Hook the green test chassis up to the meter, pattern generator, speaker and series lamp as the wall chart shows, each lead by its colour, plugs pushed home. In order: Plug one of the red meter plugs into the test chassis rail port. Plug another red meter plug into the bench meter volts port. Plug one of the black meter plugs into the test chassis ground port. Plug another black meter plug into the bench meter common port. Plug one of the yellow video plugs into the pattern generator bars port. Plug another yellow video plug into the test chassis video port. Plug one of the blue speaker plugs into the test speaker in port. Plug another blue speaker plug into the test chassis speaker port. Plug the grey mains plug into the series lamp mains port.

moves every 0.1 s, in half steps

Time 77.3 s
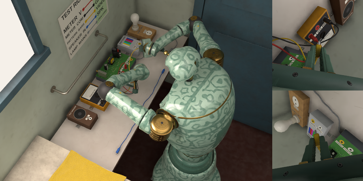C556 R496890598474569568509572431012e575838595 L455892523428570505431430485012e455823471

R510498544486508558500 L556502618564500497500
R510502545482506559500 L555504618564502488500
R509504547476506558500 L554504620561502484500
R505508548470504557500 L554506621558504479500
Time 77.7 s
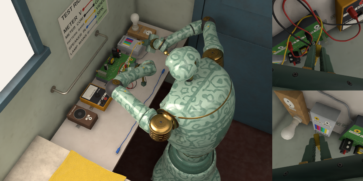C556 R499890610448559562471556422012e594840596 L469893552432563537428451452012e462832479

R500512551468502556500 L551510623555504476500e541544528
R492520552465500553500 L546514626550506473500e548540532
R485524548462498549500 L538520626544506471500e554540531
R478528542464496539500 L519528611535506475500e554540525
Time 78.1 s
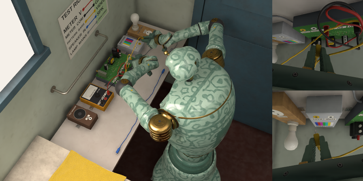C556 R497894620428549549454519413012e605842594 L479896579445558560420485441012e474841487

R474528533471496528500 L502530589525506481500e551534520
R477522519482498516500 L492526553515506487500
R484514508492500508500 L486518525
L488510507
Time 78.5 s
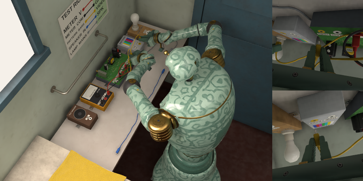C556 R492899625420544541454500411012e602846593 L479901593452555569418500443012e482847490

R498502500
L497500497
hold
hold
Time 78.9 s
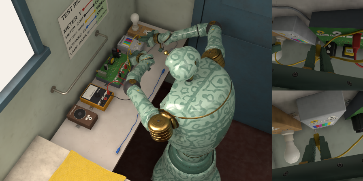C556 R492899626420544541454500411012e602847593 L478902593453555569418500443012e482847490

hold
R502496499
hold
hold
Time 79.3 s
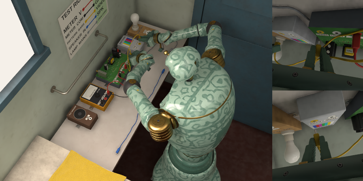C556 R492899625420544541454500411012e602847593 L478902593453555569418500443012e482847490

hold
R499510498 L504512499502500500500
R497520497500500502500 L506524499
R498520500 L506524499e513528499
R500516500 L502516499502498500500e509526496
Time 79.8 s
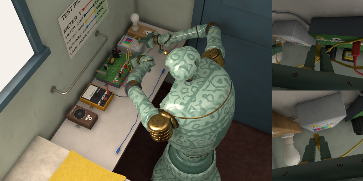C556 R492902625420544541454499411012e601849593 L479905593452554569418500443012e484850490

R500514498 L499514498
R500512498 L500514500
R500514498 L500514500
R500516500 L503516497
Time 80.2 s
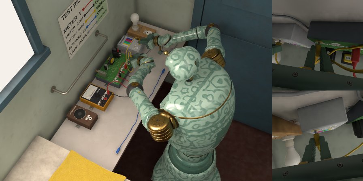C556 R492905625420543541454499411012e601851592 L479908593451553570418501442012e486853490

R500514500 L503516497
hold
hold
R500510500
L502512499495500497500
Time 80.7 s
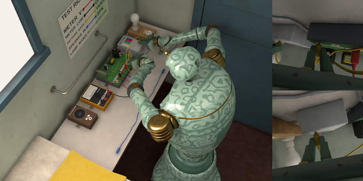C556 R492905625419543541454499411012e601852592 L479908593451552570418500443012e486854490

R500512500497500495500 L502514499493500494500e504510499
R500516500494500492500 L502516500490500491500e507520496
R500520500494500490500 L506520501488502491500e514534491
R500524500494498490500 L503520497489502493500e517542488
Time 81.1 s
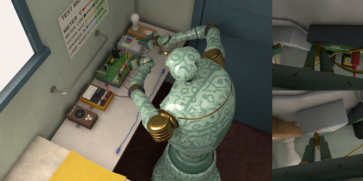C556 R492906625421546541454499411012e600851593 L479909594452556568418500443012e488858489

R500522498500498500500 L501520496500500498500e511538486
R500516498504500509500 L501520496507500504500
R500516498500500502500 L501520496500500500500
R500516500496500493500 L500520498490500491500
